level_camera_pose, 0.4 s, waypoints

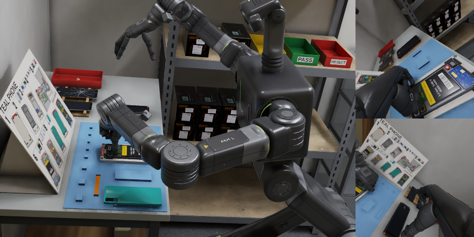R -77 633 1550, 0 100 0, -99 0 -11, 96, tips 15 -12 123, 21 106 124, 4 106 125, -13 107 122, -28 104 102. L -113 866 1336, 0 100 0, 8 0 -100, 10, tips 18 -29 107, 18 -64 108, 6 -44 74, -10 -40 66, -22 -39 60. Base. Camera 886, 5 48 87, 99 -11 0
R481658638500600500401500489096t500500500i500500500m500500500r500500500l500500500 L472716584500600500508500400010t500500500i500500500m500500500r500500500l500500500 B500500500

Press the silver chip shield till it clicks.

L472717584500600500508500400002t500496499i501509500
